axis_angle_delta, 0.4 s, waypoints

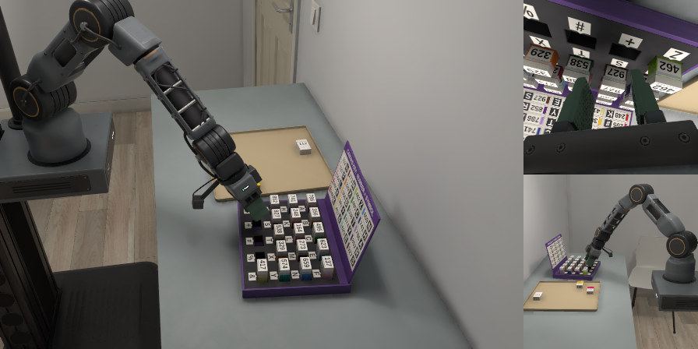R 532 -298 87, 46 -12 -88, -25 93 -26, 43. Base. Camera 383 -1138 804, 15 79 -59, 98 -18 2

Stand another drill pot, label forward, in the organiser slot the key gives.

position: -1.3 10.1 1.5; rotation: -0.53 0.59 0.61 27.3
base: 0.0 0.0 0.0
